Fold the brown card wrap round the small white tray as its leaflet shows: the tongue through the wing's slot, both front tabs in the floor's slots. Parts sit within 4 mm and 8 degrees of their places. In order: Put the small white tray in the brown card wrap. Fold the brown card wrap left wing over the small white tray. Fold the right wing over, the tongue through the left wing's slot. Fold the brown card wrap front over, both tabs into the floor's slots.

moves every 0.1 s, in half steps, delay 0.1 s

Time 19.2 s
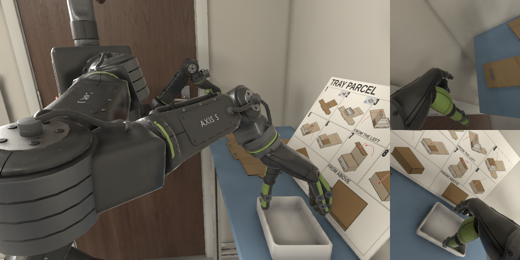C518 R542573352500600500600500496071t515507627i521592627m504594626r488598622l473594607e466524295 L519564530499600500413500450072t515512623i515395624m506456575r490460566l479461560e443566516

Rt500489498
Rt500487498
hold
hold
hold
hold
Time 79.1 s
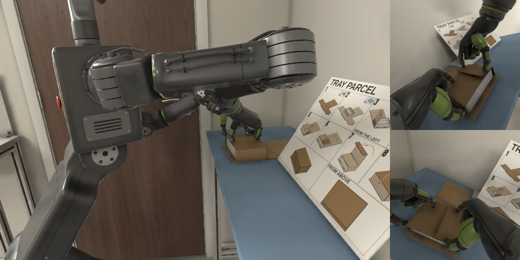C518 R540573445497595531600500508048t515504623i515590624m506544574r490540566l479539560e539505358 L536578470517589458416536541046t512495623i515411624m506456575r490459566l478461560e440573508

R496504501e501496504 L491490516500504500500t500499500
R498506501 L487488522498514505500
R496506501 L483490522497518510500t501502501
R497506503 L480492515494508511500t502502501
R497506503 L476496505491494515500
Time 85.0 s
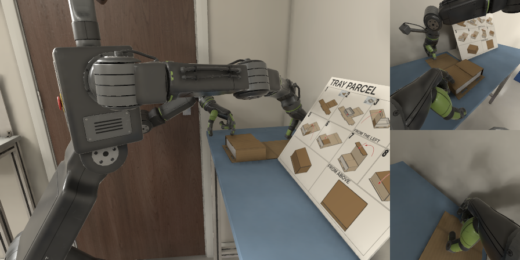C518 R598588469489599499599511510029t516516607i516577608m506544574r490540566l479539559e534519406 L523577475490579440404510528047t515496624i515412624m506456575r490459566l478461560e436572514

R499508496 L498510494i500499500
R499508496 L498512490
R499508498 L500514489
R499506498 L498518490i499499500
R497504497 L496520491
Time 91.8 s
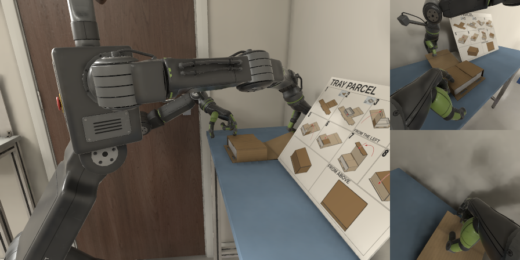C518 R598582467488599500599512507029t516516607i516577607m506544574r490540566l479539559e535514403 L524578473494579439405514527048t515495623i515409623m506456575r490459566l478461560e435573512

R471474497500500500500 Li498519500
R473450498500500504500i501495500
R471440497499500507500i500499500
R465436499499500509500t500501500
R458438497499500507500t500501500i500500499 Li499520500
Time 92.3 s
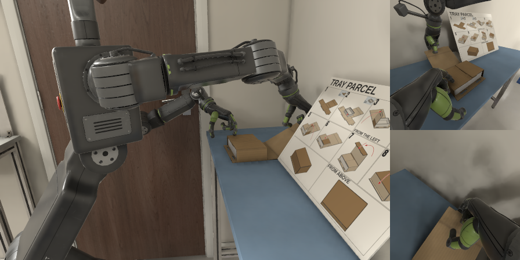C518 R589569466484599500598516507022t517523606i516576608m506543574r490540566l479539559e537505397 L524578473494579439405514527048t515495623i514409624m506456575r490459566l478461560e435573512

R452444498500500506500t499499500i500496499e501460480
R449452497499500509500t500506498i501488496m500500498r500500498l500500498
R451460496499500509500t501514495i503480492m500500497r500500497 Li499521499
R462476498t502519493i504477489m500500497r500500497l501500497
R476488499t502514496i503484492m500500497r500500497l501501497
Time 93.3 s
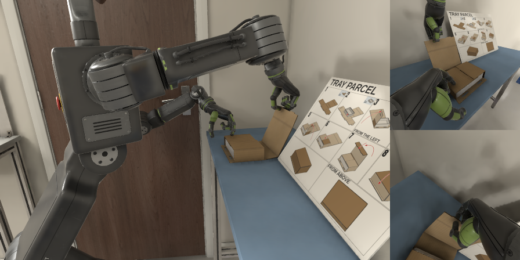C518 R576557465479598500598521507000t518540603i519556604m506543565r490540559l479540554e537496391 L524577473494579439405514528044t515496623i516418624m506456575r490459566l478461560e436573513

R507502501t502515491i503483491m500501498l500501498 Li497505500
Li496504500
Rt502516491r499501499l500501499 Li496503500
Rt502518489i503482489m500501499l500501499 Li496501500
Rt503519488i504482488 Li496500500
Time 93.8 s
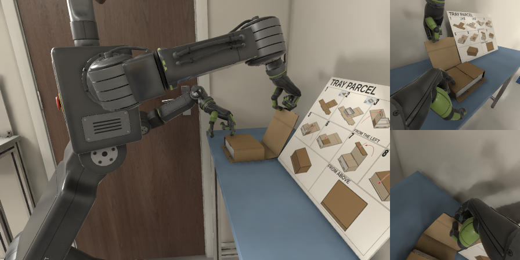C518 R577557465479598500598521507000t518540605i519555606m506545563r490541557l478542551e537496391 L523577473494579439405514528044t515495623i516417624m506456575r490459566l478461560e435573513

R496498500r500501499 Li496499500
R482492499501500497500 Li495499500
R466482496502500495500 Li495498500
R453474495506500489500 Li495497500
R447472496509500484500e496466469 Li494496500
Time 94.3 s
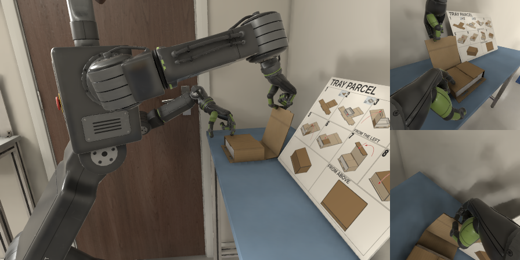C518 R571554465483599502598516507000t517540605i519554607m506545563r490542556l478542551e537493387 L523578473493579439405514528045t515496623i516416624m506456575r490459566l478461560e435573513

R442470495510500481500t503519486i504482486r500501499e493462473 Li494495500
R436472496511500478500 Li494494500
R429476496513502478500 Li494494500
R423484496512504476500 Li494493500
R421492495512504476500 Li494492500
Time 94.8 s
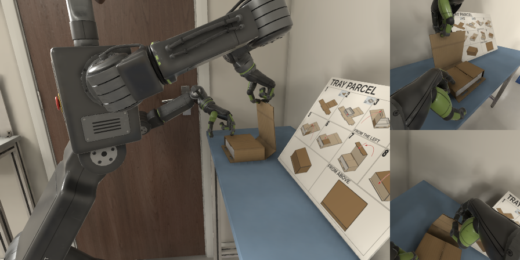C518 R553548463505599512600494506000t517540605i519554607m506545563r490543556l478542551e535485381 L523577473493579439405514528045t515496623i515415624m506456575r490459566l478461560e435573513

R421500495511502480500e490482519
R428508497510502483500 Li493491499
R437514499509504484500 Li493490498
R451518500508504488500
R464516502506502493500 Li493490498
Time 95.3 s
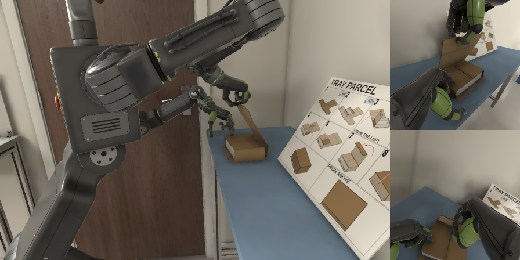C518 R536550462523595521597476502000t517540606i519555606m506545563r490543556l478542551e534483388 L523577473494579439405514528046t515495623i515413624m506456575r490459566l478461560e435573513

R482510503 Li493490498
Li493489498
Li494489498
Li494489498
R501500504t502514490i502486491 Li494489498
R496500506501498502500t501504498i501495498
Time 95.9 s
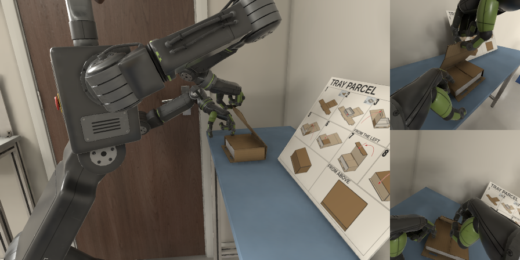C518 R533551462524594522597475501000t517539606i520555606m506545563r490543556l478542551e533484391 L523578473493579439405514528047t515496623i515410624m506456575r490459566l478461560e435573513

R490500508500496504500t500499500i500501500
R487500510500496506500t500497500i499504500 Li494492499
R485500506501496508500t500495499i499505500m500500501r500500501
R479508502500498515500t499482500i497519500m500499505r500499502l500500503e502500495 Li494495499
R475514497501500523500t498477506i495533509m500498507r500498506l501498505e503506492 Li494496499
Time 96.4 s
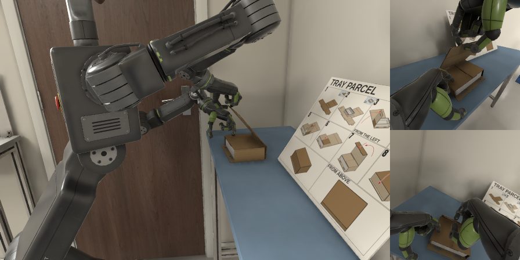C518 R528552463517596523598481505007t517532606i518562607m506545564r490543556l478542551e533484391 L522578473493579439405514528049t515495623i515406624m506456575r490459566l478461560e435573513

R474520495499500530500t499477514i496548514m500498508r500499504l500498503e509514484 Li494497499
R474524495500500537500t499474516i498540510m500500506r500499506l501498505 Li494498499
R479518496502500536500t500479512i501515506m500500503r500499505 Li494499499
R485514495503500533500t501487505i501494504m500500503r500499505l501499504 Li494500500
R489514494501498530500t500496501i501488505m500501504r500500502l500500502 Li494501500
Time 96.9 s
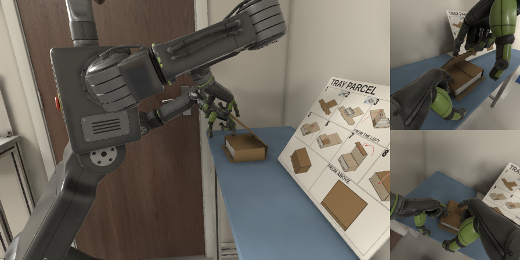C518 R520556462488596524599512504065t516496625i515608623m506543572r490540565l479539558e536489385 L523578473493579439405514528049t515495623i515407623m506456575r490459566l478461560e435573513

R491512493502498525500t499499500i500491503r500500501
R491508495500500522500i500493502m500501501 Li494501500
R491508495499502518500 Li494501500
R491510493500502515500i499493502 Li494502500
R490512491499502513500i499491502
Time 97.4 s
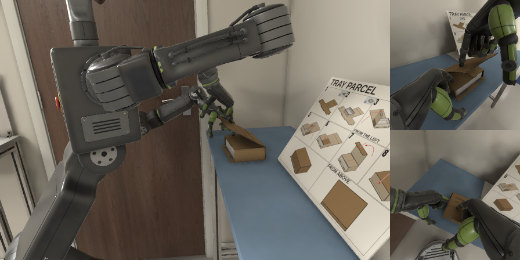C518 R517558462472593525596528504065t515495625i516605624m506544575r490540566l478539559e538493380 L523578473494578438405514528049t515495623i515407625m506456575r490459566l478461560e435573513

R489514489496502512500 Li494504499
R489516489496502512500i498487503 Li494505499
R488514487496502512500i497485503
R488512486494502513500i496483503 Li494506499
R487510484492504512500i496482504
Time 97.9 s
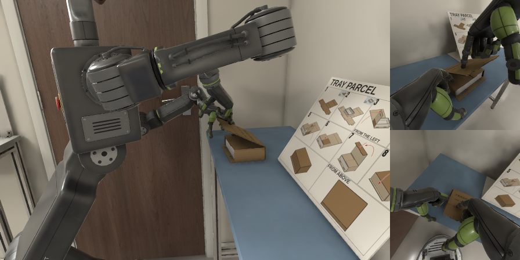C518 R516558461466591525594534502066t515495625i520608623m506544575r490540566l478539559e538494378 L523578474494578437405515527049t515495623i516408625m506456575r490459566l478461560e434574512

R486510482491506510500i494479504 L500518494i494507498
R485508484491506510500i493477504 L495506498i494508498
R486508486492504507500i493478503e499494507 L492494507
R484510487491504506500i495480503 L493486535i495510499
R486506493493504503500 L499480556i498508500
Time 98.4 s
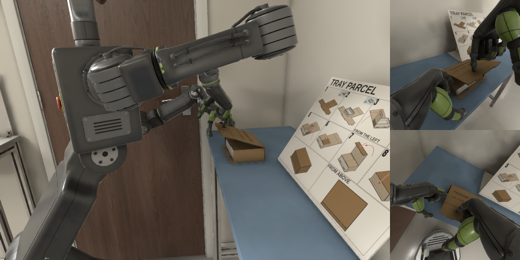C518 R513560457464591520592538495055t515495625i512585627m507544575r490540566l478539559e538492380 L522576478491579439404510528045t515495623i513415623m506456575r490459566l478461560e435572515

R488504496494504500500i500499500 L516468545509502505500i499502500
R490504496496504500500i500503500 L537460522514504507500i501496501
R489508494496504500500i500507499 L555460508519506510500i502495501
R489510494496504500500i501508499 L568466498524506512500i502496501
R490512496495502498500i501509499 L575476476528506510500
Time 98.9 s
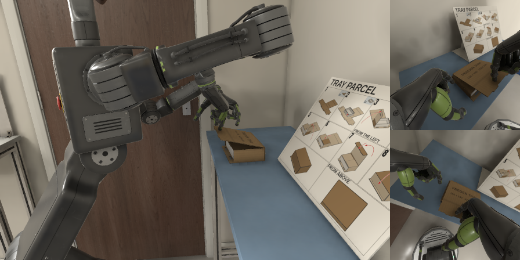C518 R510562456465592517592537490058t515495625i513591627m507544575r490540566l478539559e537492383 L535568484481586453405497533047t515496623i515411624m506456575r490459566l478461560e451558517

R490516496497502497500i502509499 L576486454528506510500
R488518498497502497500i502508499 L569492431526504511500
R488518498497502497500 L555498417524504512500
R488518498497502497500i501504499 L532522418520506511500
R489518500497502497500 L507542431513504512500e528490456
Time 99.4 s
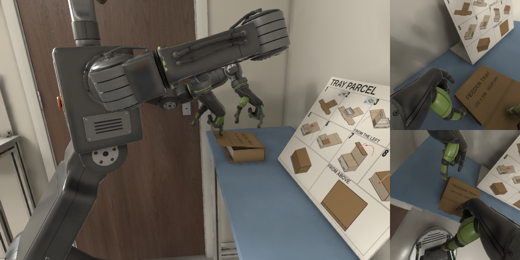C518 R508566456468593515593534488062t515495625i516600626m506544575r490540566l478539559e537494388 L549569468470591472409480535047t515495623i515411624m506456575r490459566l478461560e472543503

R492510501i500502499 L491540461506504510500e510496483
L487524488503504507500e503496497
Ri499500499 L489508500e501498502
Ri499501498
hold
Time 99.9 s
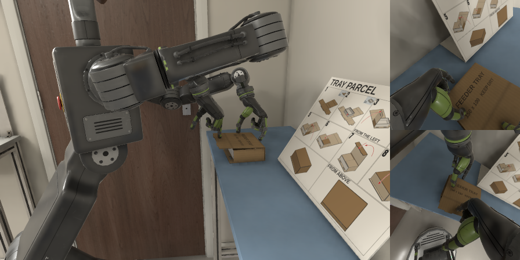C518 R508568456469594514593533487062t515495625i515599626m506544575r490540566l478539559e537494390 L548575463463590476411474537047t515495623i515411624m506456575r490459566l478461560e473543501

Ri500503497
Ri500503498
hold
R498500501i499502500
R496500501 L496500500
Ri500500502
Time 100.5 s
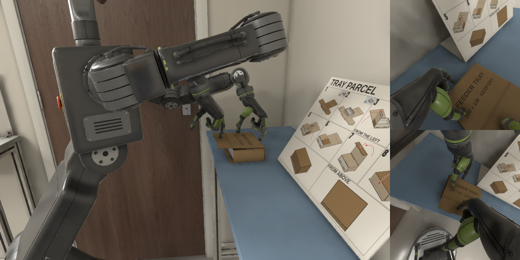C518 R508568456469594514593533487063t515495625i515602623m506544575r490540566l478539559e537494390 L547575463464590476411474537047t515495623i515411624m506456575r490459566l478461560e473543501

Ri500499502
Ri500498502
hold
Ri500497501 L497496499e503488507
Ri501498500 Le502472521
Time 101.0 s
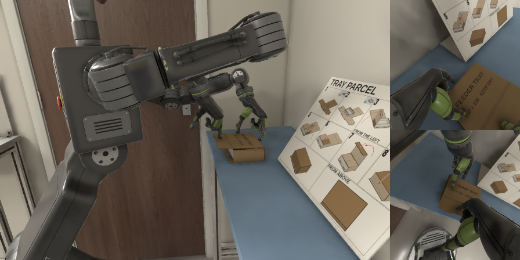C518 R507568456469594514593533487062t515495625i515600625m506544575r490540566l478539559e537494390 L547575462463590476411474537047t515495623i515411624m506456575r490459566l478461560e473542502

Le502462527
Le503460525
Le503456523
Le504454520
Le504454516
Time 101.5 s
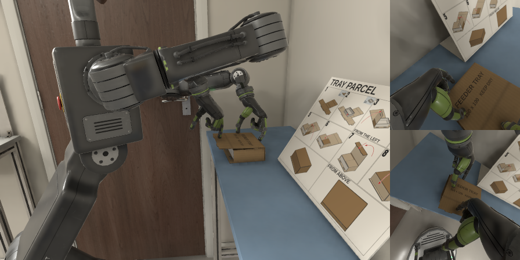C518 R507568456469594514593533487062t515495625i515599625m507544575r490540566l478539559e537494390 L547575462463590476411474537047t515495623i515411624m506456575r490459566l478461560e473531509

Le504456511
Le506450509
Ri500501500 Le506452504
Le506456500
Le506456498
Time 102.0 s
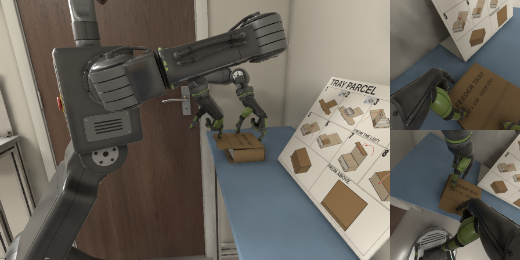C518 R507568456469594514593533487062t515495625i515599625m506544575r490540566l478539559e537494390 L547575462463590476411473537047t515495623i515411624m506456575r490459566l478461560e474518512

Re500500500 Le506462493
hold
Ri499500500
hold
hold
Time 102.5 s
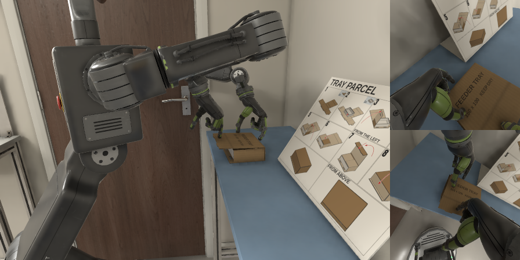C518 R507568456468594514593533487062t515495625i515599625m506544575r490540566l478539559e537494390 L547575463463590476411474537047t515495623i515411624m506456575r490459566l478461560e474513511

hold
R493512494507502497500 L498496494502506510500
R488524492512506493500 L496496491506510519500
R487530494511506489500 L496498489506508515500
R488530498505504485500 L496498495503504507500
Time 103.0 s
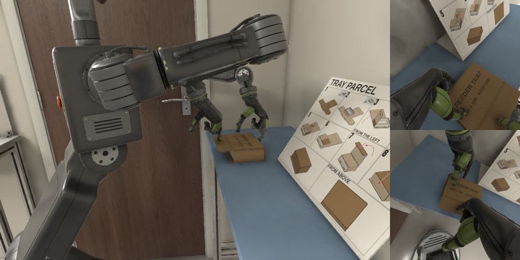C518 R506572456474594521595529486062t515495625i515600625m506544575r490540566l478539559e537496391 L547575461454587480416465541047t515495623i515411624m506456575r490459566l478461560e478513505

R490534502497504482500 L496498501501502504500
R493540503490504480500 L496498501501502502500
R495542504488504481500e487532555
R497540503488504486500e490546545
R496534501490502491500e493540531 L500498500
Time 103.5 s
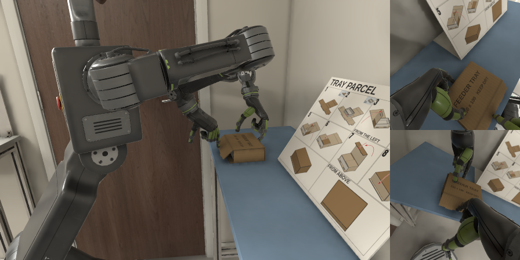C518 R506581456493599515598510482061t515495625i515597626m506544575r490540566l478539559e534502405 L546575461452586481417463541047t515495623i515411624m506456575r490459566l478461560e478514503

R494524500492500497500i500503499
R494516500496500500500i500504499
R494508500496500501500 Li501502500
R497504499i501505499
R500502500 Li501503500
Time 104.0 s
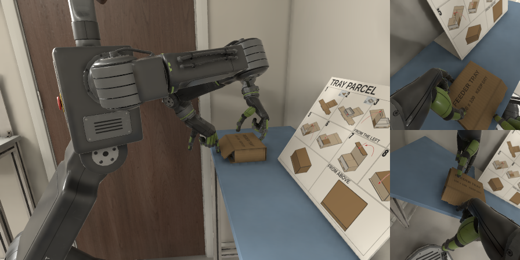C518 R505585456494599511598508482061t515495625i514598626m506544575r490540566l478539559e532506409 L547575461452586481417463541048t515495623i515409624m506456575r490459566l478461560e478514503

R506500500
R513500501 Li501504500
R518498501500500500500i501505499
R520494501 Li501506500
R522492500i502508498 Li501507501
